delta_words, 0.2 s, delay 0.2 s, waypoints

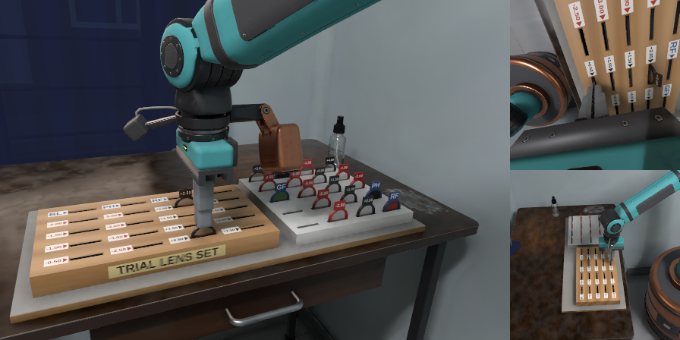R -63 266 507, 0 100 0, -41 0 91, 2. Camera 338, 2 35 94, 100 -4 0

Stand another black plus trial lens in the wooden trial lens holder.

R down 2 ccw 1 open 20
